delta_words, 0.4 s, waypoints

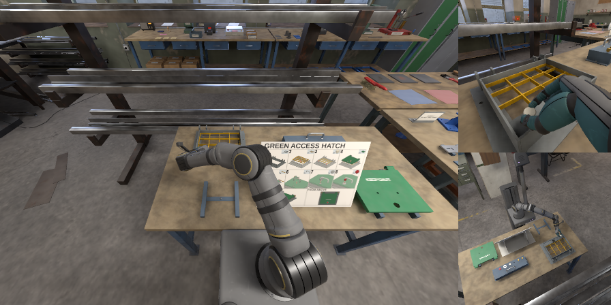R -152 609 554, -34 71 62, 86 -2 50, 6, tips 13 26 104, 13 53 105, 5 38 53. Base. Head 0 49. Camera 678, 0 75 66, 100 0 0

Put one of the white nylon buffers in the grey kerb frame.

R left 3 down 8 away 6 tipaway 0 close 6t502515495i502487495m500500500 E499500
